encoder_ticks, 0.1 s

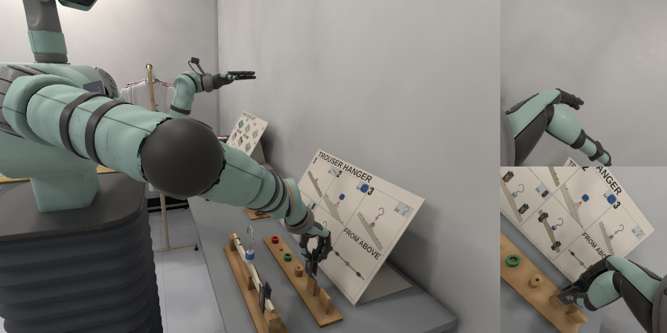R joints 66 61 -92 90 54 -43 82, 540 -281 114, 1 0 -100, 100 5 1, 12, tips 13 26 104, 18 50 105, 3 51 105. L joints 28 8 8 134 39 -77 109, 490 177 509, 64 -77 5, -76 -64 -10, 81, tips 13 10 103, 18 -89 104, 3 -89 105. Torso joints 443. Base. Camera 233 -756 539, 27 90 -34, 96 -28 2
2799,2748,1001,3077,2658,1562,2976,12,13,26,104,18,50,105,3,51,105,2370,2138,2138,3572,2488,1170,3286,81,13,10,103,18,-89,104,3,-89,105,443,0,0,2048

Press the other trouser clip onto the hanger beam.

2806,2751,1026,3163,2636,1467,3067,0,14,40,100,17,41,102,3,46,103,2370,2138,2138,3571,2489,1170,3286,81,13,10,103,18,-89,104,3,-89,105,443,0,0,2048
